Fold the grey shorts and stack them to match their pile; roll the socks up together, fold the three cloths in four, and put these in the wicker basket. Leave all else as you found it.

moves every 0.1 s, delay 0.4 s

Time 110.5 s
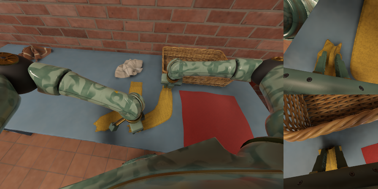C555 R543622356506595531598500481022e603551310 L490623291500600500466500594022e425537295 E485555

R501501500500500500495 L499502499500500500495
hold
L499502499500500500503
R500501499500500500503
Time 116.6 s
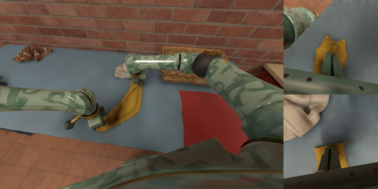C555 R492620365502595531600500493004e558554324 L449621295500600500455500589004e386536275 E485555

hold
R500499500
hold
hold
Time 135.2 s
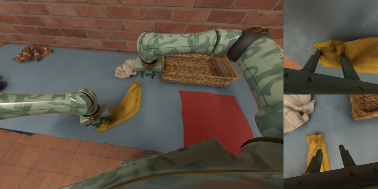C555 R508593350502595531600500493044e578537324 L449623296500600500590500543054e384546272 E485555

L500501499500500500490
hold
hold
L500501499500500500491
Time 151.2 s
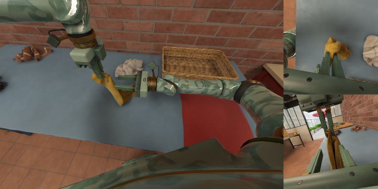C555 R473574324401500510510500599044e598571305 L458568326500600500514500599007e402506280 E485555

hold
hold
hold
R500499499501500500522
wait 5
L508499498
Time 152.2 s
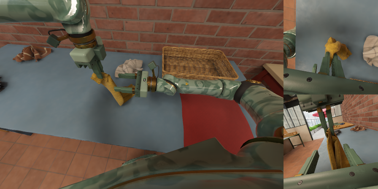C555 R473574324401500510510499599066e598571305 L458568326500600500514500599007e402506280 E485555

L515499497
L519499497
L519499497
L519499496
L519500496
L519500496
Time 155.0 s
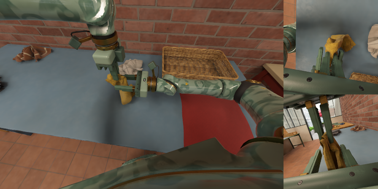C555 R473574324401500510510499599050e598571305 L474568323500600500515500599007e413504285 E485555

hold
R500499499
hold
R500499499500500500483
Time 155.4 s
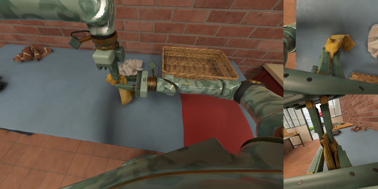C555 R473574324401500510510499599017e598571305 L474568323500600500515500599007e413504285 E485555

hold
R500500500
hold
hold
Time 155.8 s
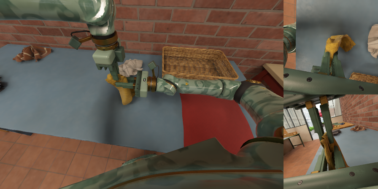C555 R473574324401500510510500599005e598571305 L474568323500600500515500599007e413504285 E485555

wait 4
L500499499500500500515
hold
hold
hold
L500500499500500500523
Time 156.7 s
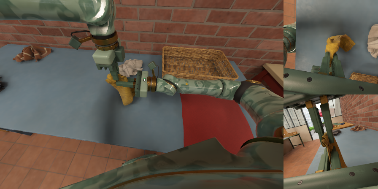C555 R473574324401500510510499599005e598571305 L474568323500600500514500599007e413504285 E485555

hold
hold
hold
hold
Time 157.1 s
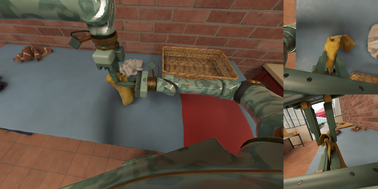C555 R473574324401500510510500599005e598571305 L474567323500600500514500599022e413503285 E485555

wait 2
L500499500
hold
L500496500500500500505
L499489499
L498483499500500500505
L497481500
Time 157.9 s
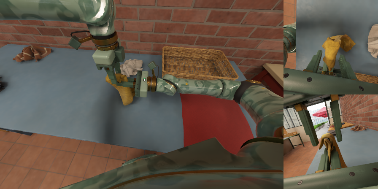C555 R473574324401500510510499599005e598571305 L474568323500600500514500599045e413504285 E485555

L496484500500500500505
L495488500
L492491501500500500507
L489494501
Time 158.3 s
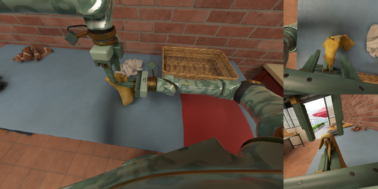C555 R473574324401500510510500599005e598571305 L474563323500600500514500599055e413501284 E485555

L484497502500500500508e491497494
L478498503
L472497503500500500507
L467499504
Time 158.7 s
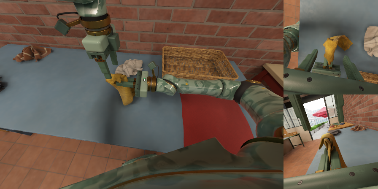C555 R473574324401500510510500599005e598571305 L471558324500600500514500599067e411499281 E485555

L462499505500500500508
L459499506
L463499505
L480500502
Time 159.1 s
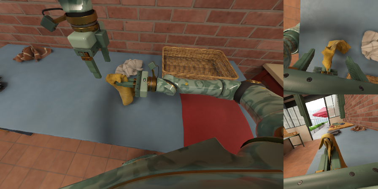C555 R473574324401500510510499599005e598571305 L462557325500600500514500599082e406499279 E485555

L495500500
hold
hold
hold
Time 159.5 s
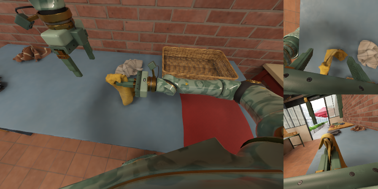C555 R473574324401500510510499599005e598571305 L446557328501600500514500599090e396502274 E485555

R500499499483500502500
R500499499465500503500
R500499499458500503500
R500500500458499503500
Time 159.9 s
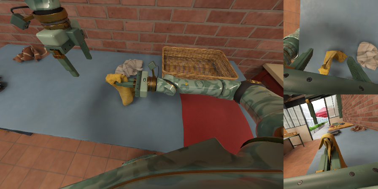C555 R473574324401500510510500599005e598571305 L444557328500600500514500599090e395503274 E485555

R500500500458499504500
R501499500459500504500 L500499500
R500499499459500503500
R500500499459500503500
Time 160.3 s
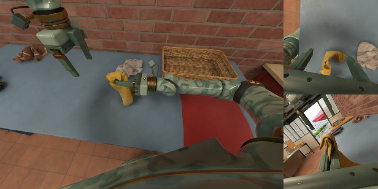C555 R473574324401500510510540591005e598571304 L444557328500600500514500599090e396503274 E485555

R500500500459500503500
R500499500460500504500
R500499500460500504500
R500499499460500503500e499518490
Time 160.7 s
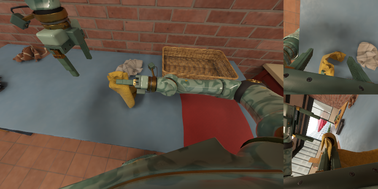C555 R473574324400500510505586550005e598570305 L444557328500600500514500599090e396503274 E485555

R500499499460500503500e496532481
R501500500460500504500e495529481
R501499500459500504500
R500500500459500504500
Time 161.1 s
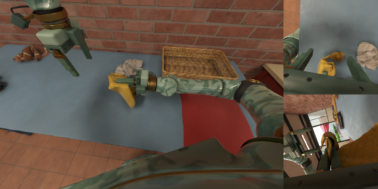C555 R473574324401500510499600491005e598570305 L444557328500600500514500599090e396502274 E485555

R500500500459500503500e497511493
R500500499458500503500
R500499499458500503500
R500499500460500504500
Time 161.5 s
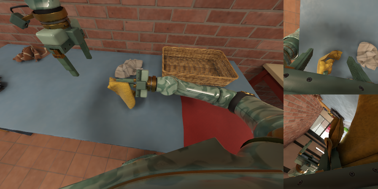C555 R473574324400500510494576435005e597581298 L444556328500600500514500599090e396502274 E485555

R500499500474500503500
R500500499490500501500
hold
hold
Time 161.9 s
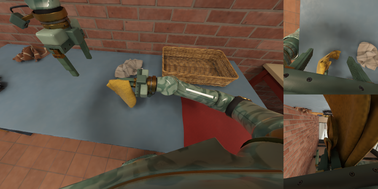C555 R473574324400500510491523403005e595585295 L444556328500600500514500599090e396502274 E485555

hold
hold
hold
hold
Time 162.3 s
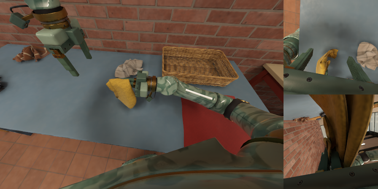C555 R473574324400500510490500400005e595587294 L444556328500600500514500599090e396502274 E485555

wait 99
R500499500485500501500
R500499500471500502500
R500500499465500503500
R500500499465500503500
R500500500465500503500
R500499500466500503500
R501499500466500503500e498504496
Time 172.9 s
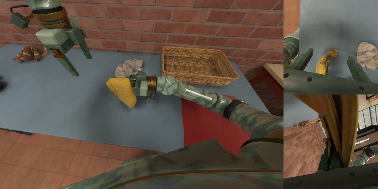C555 R473574324400500510490479403005e594588293 L444556328500600500514500599090e396502274 E485555

R501500499465500503500
R500500499465500503500
R500499499465500503500
R500499500466500503500
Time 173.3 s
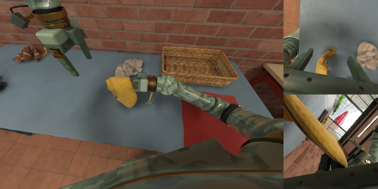C555 R473574324400500510493433426005e592591291 L444556328500600500514500599090e396502274 E485555

R500499500465500503500
R500500500465500503500
R500500499465499503500
R500500499465499503500
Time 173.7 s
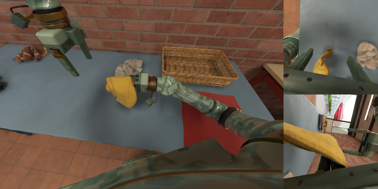C555 R473574324401500510497405469005e591594288 L444556328500600500514500599090e396502274 E485555

R500499500466500502500
R500499500465500502500
R500499500465500503500
R500500499466500503500
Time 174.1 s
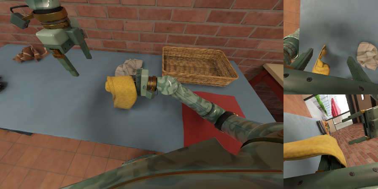C555 R473574324400500510502402521005e588598285 L444556328500600500514500599090e396502274 E485555

R500500499465500503500
R500499500465500503500
R500499500465500503500
R500499499466500503500
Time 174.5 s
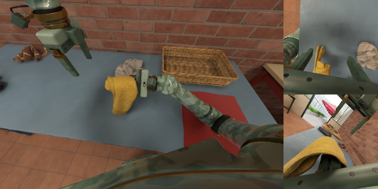C555 R473574324400500510507426566005e584601282 L444556328500600500514500599090e396502274 E485555

R500499499468500503500
R500500500480500502500
R500500500492500501500
hold
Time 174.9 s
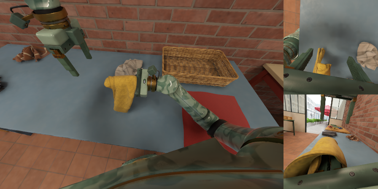C555 R473574324401500510510469595004e581604279 L444556328500600500514500599090e396502274 E485555

hold
hold
hold
hold
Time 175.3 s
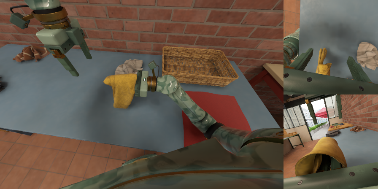C555 R473574324401500510510500599004e578606276 L444556328500600500514500599090e396502274 E485555

hold
hold
hold
hold
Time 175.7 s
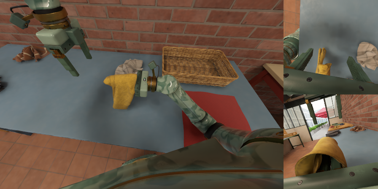C555 R473574324401500510510500599004e578606276 L444556328500600500514500599090e396502274 E485555

hold
hold
hold
hold
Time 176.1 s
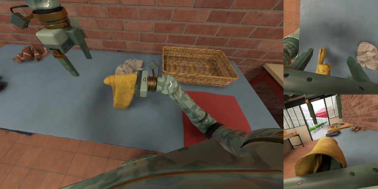C555 R473574324401500510510500599004e578605276 L444556328500600500514500599090e396502274 E485555

Re510493508
R500499499e521485518
Re525479523
Re525476525
R500500499e522474525
Re519473524
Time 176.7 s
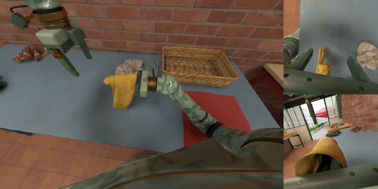C555 R473574324401500510510500599004e580604278 L444556328500600500514500599090e396502274 E485555

Re514476519
hold
hold
hold
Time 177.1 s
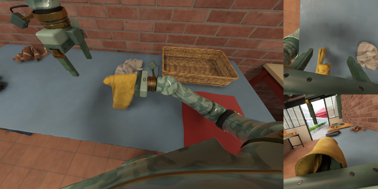C555 R472574324401500510510500599004e590594288 L444556328500600500514500599090e396502274 E485555

hold
hold
R500499499500498500500
R500496498500492499500
R500492497500487499500e497491512
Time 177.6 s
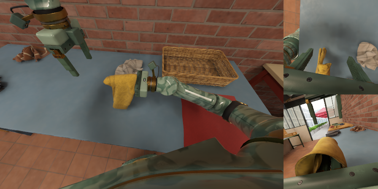C555 R473574324401500510510499599004e594588293 L444556328500600500514500599090e396502274 E485555

R501492497500490500500e497495508
Re498499502
R500499498499499501500
hold
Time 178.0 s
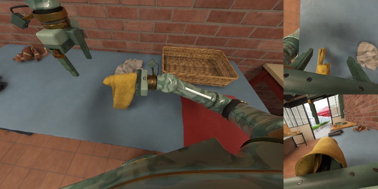C555 R472573323400501503503499600004e593587294 L444556328500600500514500599090e396502274 E485555

hold
hold
hold
hold
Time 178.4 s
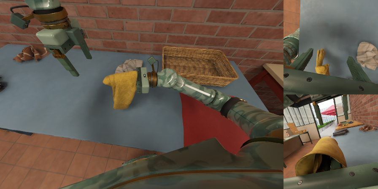C555 R473572323400500496496500600004e592586296 L444556328500600500514500599090e396502274 E485555

hold
Re505490508
Re509478515
Re510472517
Re508473516
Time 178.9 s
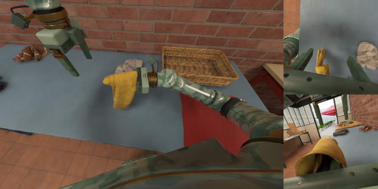C555 R473572323400500496496500600004e592587296 L444557328500600500514500599090e396502274 E485555

R500500499500499499500e505477514
R500500500e504480511
Re503482509
Re502485508
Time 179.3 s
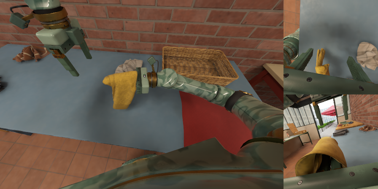C555 R473571323400499496496500600004e596576302 L444556328500600500514500599090e396503274 E485555

Re502486507
R500500499e501487507
Re501488506
Re500488506
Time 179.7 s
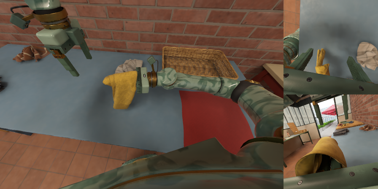C555 R473572323400500496496500600004e597570306 L444557328500600500514500599090e396503274 E485555

Re500488505
Re500488505
Re500487506
R500500499e499486506
